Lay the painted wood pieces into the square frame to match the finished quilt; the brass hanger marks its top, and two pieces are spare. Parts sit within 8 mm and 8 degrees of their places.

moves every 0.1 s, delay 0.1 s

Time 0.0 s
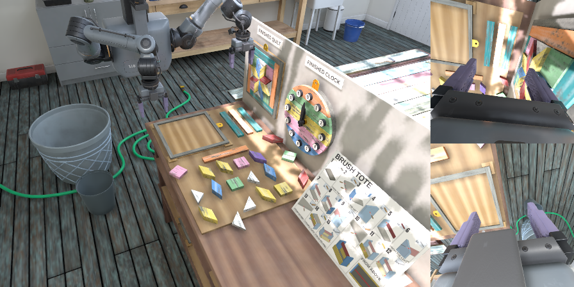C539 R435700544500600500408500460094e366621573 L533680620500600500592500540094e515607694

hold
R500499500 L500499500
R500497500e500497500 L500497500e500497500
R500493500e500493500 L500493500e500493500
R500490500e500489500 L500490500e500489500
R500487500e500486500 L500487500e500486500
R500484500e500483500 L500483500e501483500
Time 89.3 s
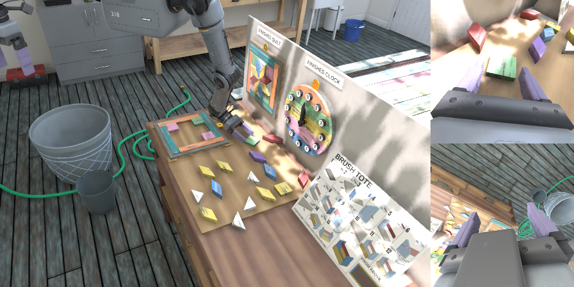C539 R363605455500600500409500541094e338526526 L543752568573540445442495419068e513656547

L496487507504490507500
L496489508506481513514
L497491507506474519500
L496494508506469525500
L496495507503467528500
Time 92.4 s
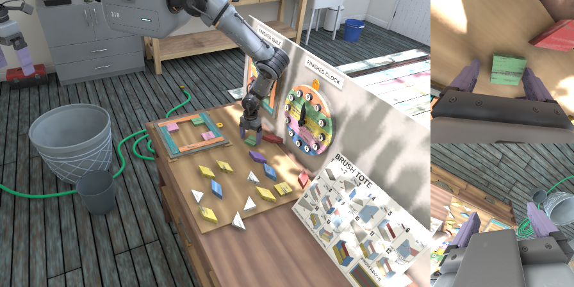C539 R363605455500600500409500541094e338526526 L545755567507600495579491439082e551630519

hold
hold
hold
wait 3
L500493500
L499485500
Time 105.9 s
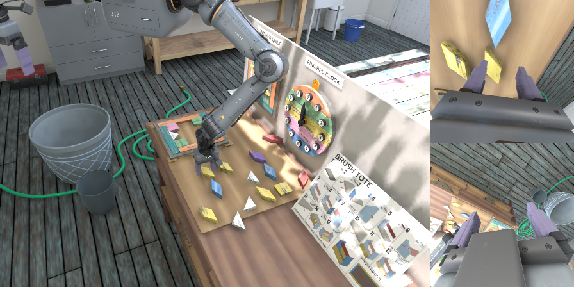C539 R363605455500600500409500541094e338526526 L494743492494599514407500463056e545614485

L531503441504501501500
L531502442503501501500
L532502442503501501500
L530503444503500501500
L527503449502500500500
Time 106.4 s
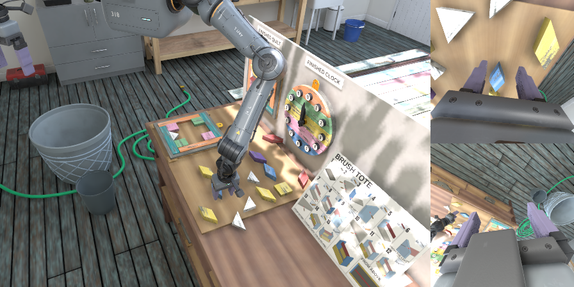C539 R363605455500600500409500541094e338526526 L511744460492597521406500465056e538615478

L523502458
L519501466
L513501477
L508501485
L504501493500500500500
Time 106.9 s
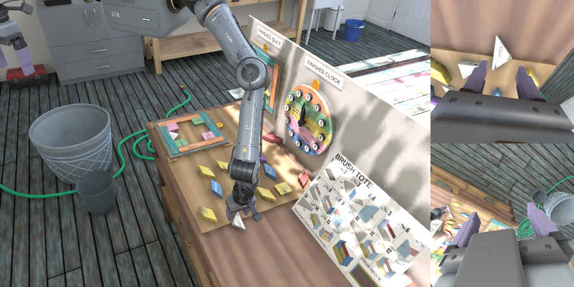C539 R363605455500600500409500541094e338526526 L521745441492597523406501465056e527620473

hold
hold
hold
L501507501501499502500
L502514503502498503500
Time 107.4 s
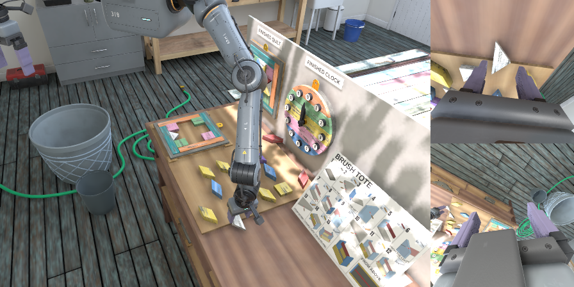C539 R363605455500600500409500541094e338526526 L522746440491597523407500464056e524622472

L499519505501498502500
L498519505500499501500e479518502
L498515503e481514502
L499509501e486510502
L500504501e493506501
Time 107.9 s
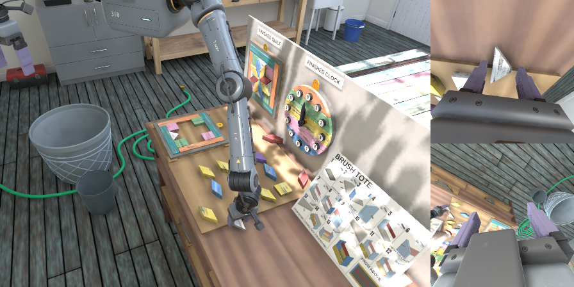C539 R363605455500600500409500541094e338526526 L521755442488596524407498463056e513630473

L500502501e499501500
Le500500499
L500500499500500500472
hold
hold
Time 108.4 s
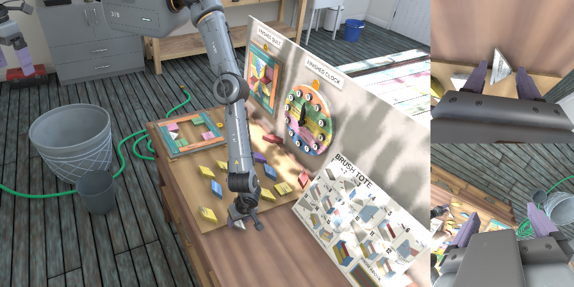C539 R363605456500600500409500541094e338526526 L521755442488596524407498462056e512631474

hold
hold
hold
hold
hold
L500494501
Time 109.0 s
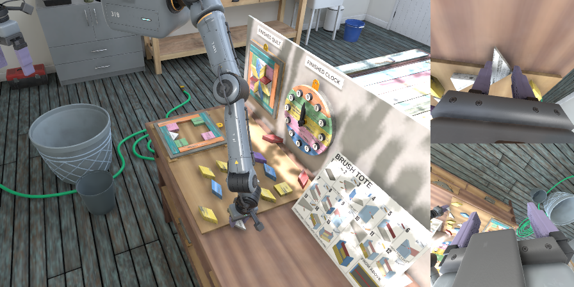C539 R363605455500600500409500541094e338526526 L521755442488596524407498463039e512631474

L500486502
L501474504
L498466511
L494469527e553470519
L489477543500500500500e548476527
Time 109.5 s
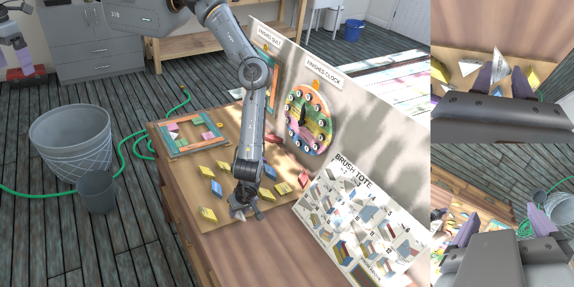C539 R363605455500600500409500541094e338526526 L520742448489597524407499462039e536616477

L485486555498500500500
L483494562497500500500
L481500569497500499500
L480501571496499499500
L482501571496499499500
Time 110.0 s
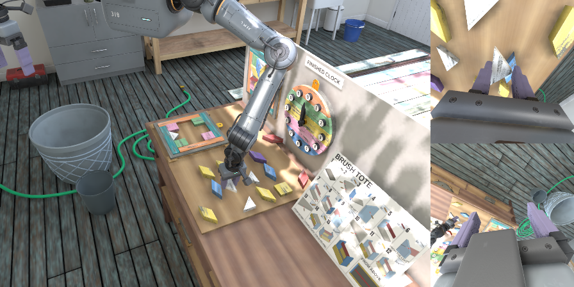C539 R362605455500600500409500541094e338526526 L512738482491598517408499462039e553607490

L483501571496500499500
L482501570496500499500
L482501570496499499500
L483501569496499498500
L483501570496500498500
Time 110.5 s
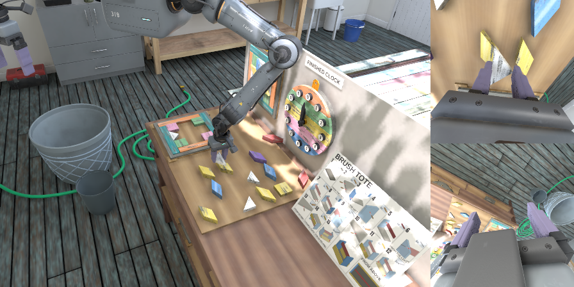C539 R363605455500600500409500541094e338526526 L502739524495599509408499461039e556611499

L483501570496500498500e494528521
L483501570496499498500e491533525
L483501568496499499500e487538532
L483501569496499499500e482541539
L484501567496499498500e476542543
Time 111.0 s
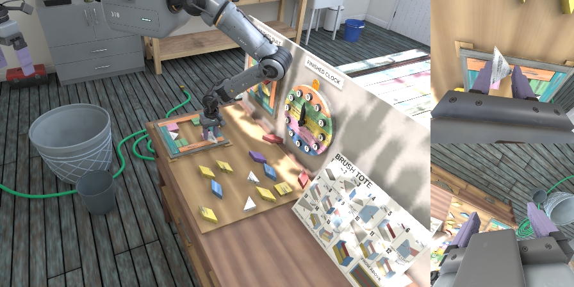C539 R363605455500600500409500541094e338526526 L493739559497600503408499460039e550630515

L484502564496500498500
L486506555
L489511543
L493514528
L496514514
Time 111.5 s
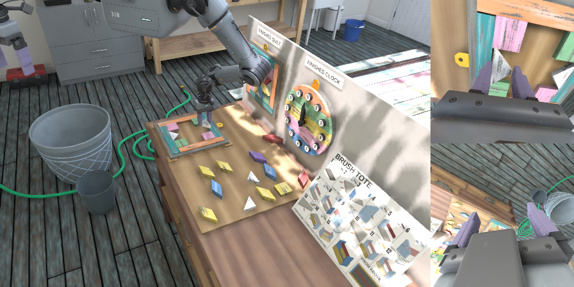C539 R363605456500600500409500541094e338526526 L487744587499600499408499460039e537645535

L499511505
hold
hold
L499500499
hold
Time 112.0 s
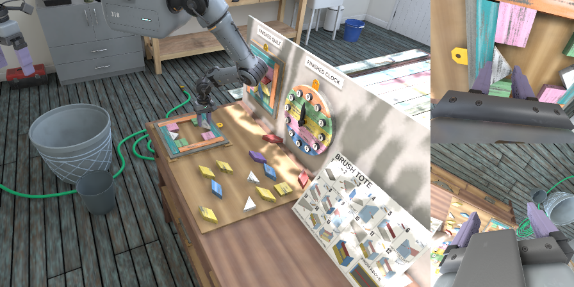C539 R363605455500600500409500541094e338526526 L487746588499600500408499460039e536646536

hold
L500503500500499501500
L500505500
L500507500
L500508500
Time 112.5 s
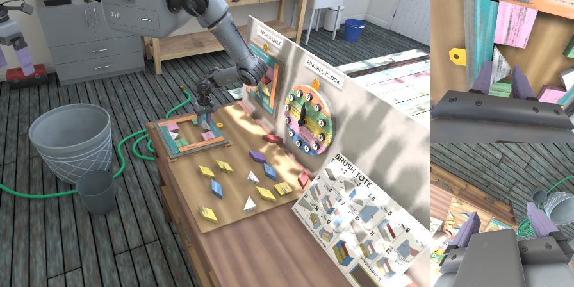C539 R363605455500600500409500541094e338526526 L487749588498600499409498459039e536646536

L501509501
L503508501500500500510
L502505501500500500507
hold
hold
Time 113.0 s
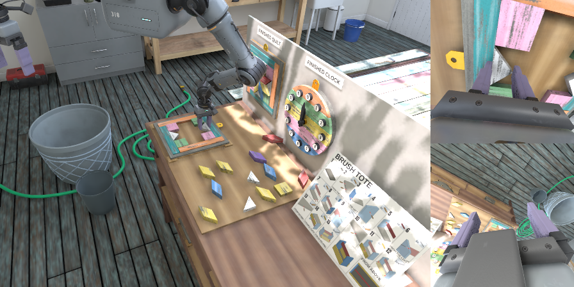C539 R363605455500600500409500541094e338526526 L487752589498600499409498459049e535646537

hold
hold
hold
hold
L500493499
L501484497500500500510
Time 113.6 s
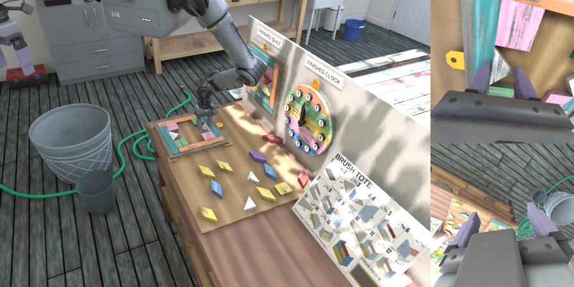C539 R363605455500600500409500541094e338526526 L487751589498600499409498459046e536646537

L507476488
L515474476
L525482460
L531493448
L534500442500500500500
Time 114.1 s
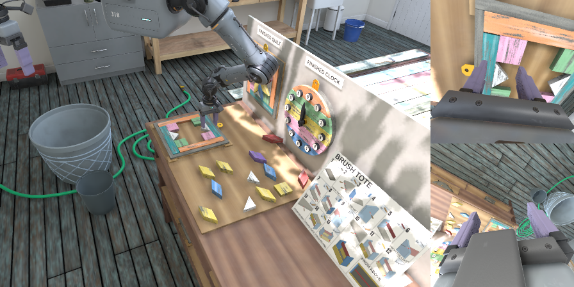C539 R363605456500600500409500541094e338526526 L497741572499600499409498459056e547635523

L535502443
L535503444
L534503443
L534503443500500499500
L534503443
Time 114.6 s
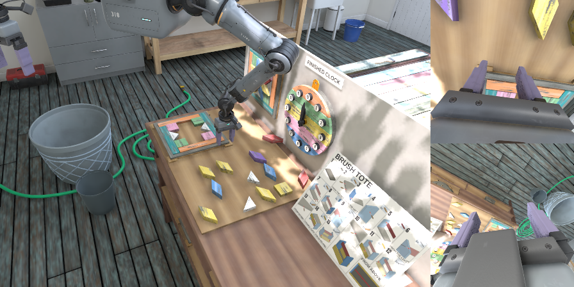C539 R363605455500600500409500541094e338526526 L516742540499600499409499460056e557615506

L534503443
L534503443
L532502447
L529502453501501499500
L524502461
